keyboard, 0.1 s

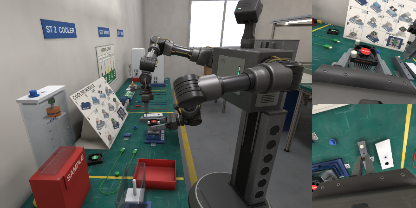R -63 435 1044, -1 100 1, 4 -1 100, 10. L -15 435 866, -98 21 4, 4 0 100, 65. Base. Camera 506, 0 35 94, 100 1 0

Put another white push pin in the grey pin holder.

R> f2 x10 L> x10
